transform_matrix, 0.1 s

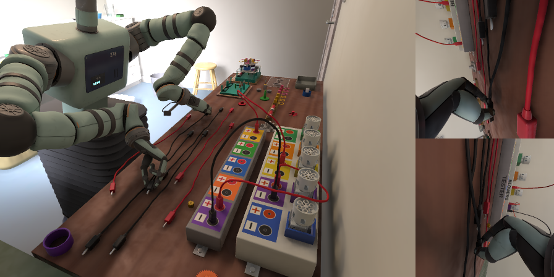R 484 -275 20, 20 -73 -66, 97 25 2, 2, tips 13 28 104, 13 48 105, 6 37 54. L 453 173 23, 9 75 -66, -99 10 -2, 2, tips 13 -29 104, 14 -50 105, 5 -37 54. Base. Camera 804 -662 437, -33 79 -51, 93 38 -1
right matrix: -0.149 0.969 0.198 0.484 0.643 0.247 -0.725 -0.275 -0.752 0.019 -0.659 0.020; gripper: 0.002; thumb: 0.013 0.028 0.104; index: 0.013 0.048 0.105; middle: 0.006 0.037 0.054
left matrix: -0.049 -0.994 0.093 0.453 -0.655 0.102 0.749 0.173 -0.754 -0.024 -0.656 0.023; gripper: 0.002; thumb: 0.013 -0.029 0.104; index: 0.014 -0.050 0.105; middle: 0.005 -0.037 0.054
base: 0.000 0.000 0.000

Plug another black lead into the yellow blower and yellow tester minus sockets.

right matrix: -0.141 0.971 0.194 0.493 0.677 0.238 -0.696 -0.273 -0.722 0.033 -0.691 0.040; gripper: 0.000; thumb: 0.014 0.037 0.101; index: 0.015 0.039 0.102; middle: 0.006 0.038 0.053
left matrix: -0.038 -0.993 0.115 0.468 -0.709 0.108 0.697 0.169 -0.704 -0.055 -0.708 0.053; gripper: 0.000; thumb: 0.013 -0.035 0.102; index: 0.015 -0.043 0.103; middle: 0.005 -0.038 0.054
